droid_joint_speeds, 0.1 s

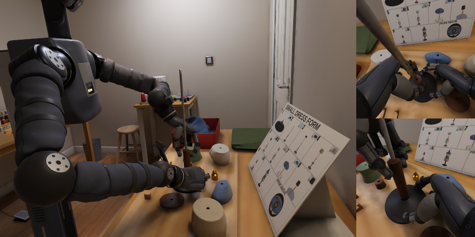R joints 28 55 -69 106 -145 12 -114, 444 -107 834, -5 67 -74, 98 18 9, 71, tips 20 3 124, 24 88 125, 8 89 125, -10 40 65, -21 39 58. L joints 64 18 -89 112 33 -83 115, 439 -75 932, -10 -39 -91, -96 -19 19, 29, tips 15 -25 124, 24 -69 125, 6 -69 125, -10 -40 66, -21 -39 60. Torso joints 760. Base. Camera 394 -878 1270, 3 97 -25, 100 -5 -8

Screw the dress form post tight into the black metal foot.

[-0.01, 0.00, 0.01, 0.01, -0.01, 0.01, 0.00, 0.29, 0.000, 0.000, 0.000, 0.000, 0.000, 0.000, 0.000, 0.000, 0.000, 0.000, 0.000, 0.000, 0.000, 0.000, 0.000, -0.40, -0.63, 0.23, -0.27, -0.39, -1.46, 1.65, 0.70, 0.000, 0.000, 0.000, 0.000, 0.000, 0.000, 0.000, 0.000, 0.000, 0.000, 0.000, 0.000, 0.000, 0.000, 0.000, -0.001, 0.000, 0.000, 0.00]
